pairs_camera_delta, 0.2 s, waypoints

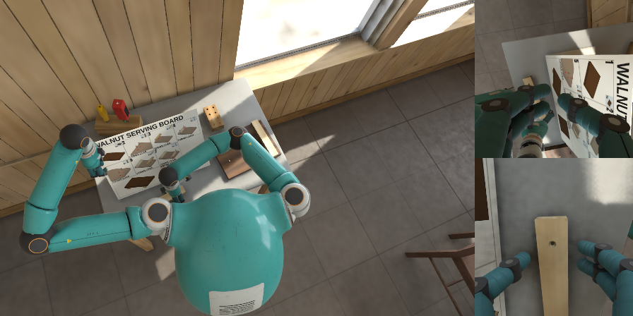R -270 152 1354, -10 36 93, 53 81 -26, 54, tips 0 -36 146, 12 35 147, -12 35 147. L -462 29 1070, -10 37 93, -19 -92 34, 8, tips 0 13 145, 12 -12 147, -12 -12 147. Base. Camera 1359, 9 -38 -92

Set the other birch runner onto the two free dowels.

R: position x=-1 y=+2 z=+6 rotation rx=-0.1 ry=+0.6 rz=+0.3 grip=+1 thumb thumb_x=+0 thumb_y=-1 thumb_z=+0 index index_x=+0 index_y=+0 index_z=+0 middle middle_x=+0 middle_y=+0 middle_z=+0 | L: position x=-1 y=+0 z=+0 rotation rx=-0.1 ry=+0.2 rz=-0.2 grip=-1 thumb thumb_x=+0 thumb_y=+0 thumb_z=+0 index index_x=+0 index_y=+0 index_z=+0 middle middle_x=+0 middle_y=+0 middle_z=+0 | base forward=+0 left=+0 turn_left=+0.0
